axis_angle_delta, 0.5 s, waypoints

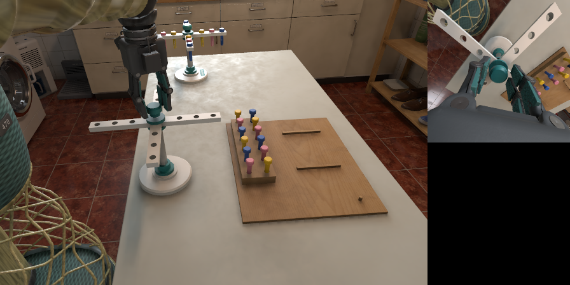R 536 0 227, 0 0 -100, 90 44 0, 45. Base. Camera 624 -602 573, 6 78 -62, 99 -10 -2

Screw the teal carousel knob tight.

position: 0.1 -0.2 0.0; rotation: 0.00 0.00 1.00 19.3
base: 0.0 0.0 0.0
